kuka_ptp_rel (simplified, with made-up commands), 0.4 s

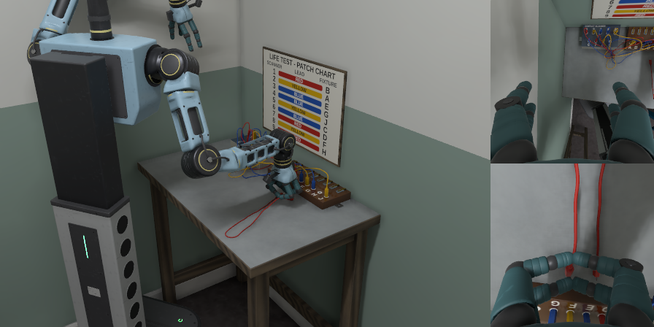R joints -24 17 36 103 28 -87 -96, 269 -499 24, 8 -3 -100, 38 92 0, 0, tips 19 -5 109, 19 7 110, -19 6 107, -19 -6 107. L joints 155 -7 -126 80 -32 71 -64, 445 -61 500, 29 2 -96, -51 -84 -17, 112, tips 19 66 131, 19 -66 131, -19 -66 131, -19 66 131. Torso joints 796. Base. Camera -1132 -926 853, 84 34 -43, 37 -93 -2

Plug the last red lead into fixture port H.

R: PTP_REL {A1 -0.33, A2 0.36, A3 0.64, A4 1.98, A5 0.57, A6 -1.90, A7 0.54}
R: GRIP(24.2)
R: SET_thumb({thumb_x 0.0, thumb_y -21.6, thumb_z 4.6})
R: SET_index({index_x 0.0, index_y 25.2, index_z 7.1})
R: SET_middle({middle_x 0.0, middle_y 21.4, middle_z 5.7})
R: SET_ring({ring_x 0.0, ring_y -21.5, ring_z 6.2})
